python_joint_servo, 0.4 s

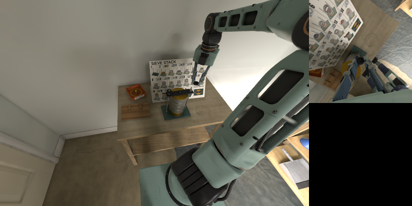R joints 70 32 63 96 -30 71 -139, 468 -205 267, 0 -1 -100, -66 -75 1, 25. Torso joints 340. Base. Head -10 50. Camera -4 122 692, 63 -11 -77, -17 -98 0
arm.servo_j([1.222, 0.556, 1.095, 1.670, -0.531, 1.242, -2.428])
arm.gripper.move(0.025)
torso.move(0.340)
base.move(0.000, 0.000, 0.000)
head.move(-0.174, 0.872)

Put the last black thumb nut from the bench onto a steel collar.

arm.servo_j([1.245, 0.574, 1.162, 1.731, -0.559, 1.217, -2.553])
arm.gripper.move(0.016)
